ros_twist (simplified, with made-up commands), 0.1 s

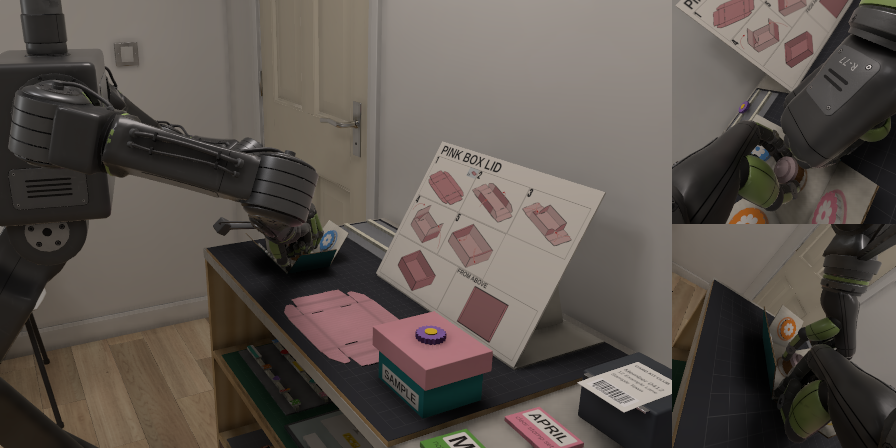R 422 91 824, 21 20 -96, 30 92 26, 0, tips 21 44 80, 17 47 124, 6 43 74, -10 40 66, -22 39 60. L 453 145 842, 1 0 -100, -95 31 -1, 30, tips 16 -23 124, 23 -68 125, 6 -68 125, -10 -41 58, -22 -41 52. Base. Camera 168 -1205 1362, 25 91 -32, 96 -26 0

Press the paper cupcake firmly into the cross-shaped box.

right_twist: {linear: {x: -0.004, y: 0.002, z: 0.064}, angular: {x: 0.00, y: 0.00, z: 0.00}}
right_gripper: {position: 0.000}
right_thumb: {thumb_x: 0.000, thumb_y: 0.000, thumb_z: 0.000}
right_index: {index_x: 0.000, index_y: 0.000, index_z: 0.000}
right_middle: {middle_x: 0.000, middle_y: 0.000, middle_z: 0.000}
right_ring: {ring_x: 0.000, ring_y: 0.000, ring_z: 0.000}
right_little: {little_x: 0.000, little_y: 0.000, little_z: 0.000}
left_twist: {linear: {x: 0.003, y: -0.002, z: 0.001}, angular: {x: 0.00, y: 0.00, z: 0.00}}
left_gripper: {position: 0.015}
left_thumb: {thumb_x: 0.000, thumb_y: 0.000, thumb_z: 0.000}
left_index: {index_x: 0.000, index_y: 0.000, index_z: 0.000}
left_middle: {middle_x: 0.000, middle_y: 0.000, middle_z: 0.000}
left_ring: {ring_x: 0.000, ring_y: 0.000, ring_z: 0.000}
left_little: {little_x: 0.000, little_y: 0.000, little_z: 0.000}
cmd_vel: {linear: {x: 0.000, y: 0.000}, angular: {z: 0.00}}
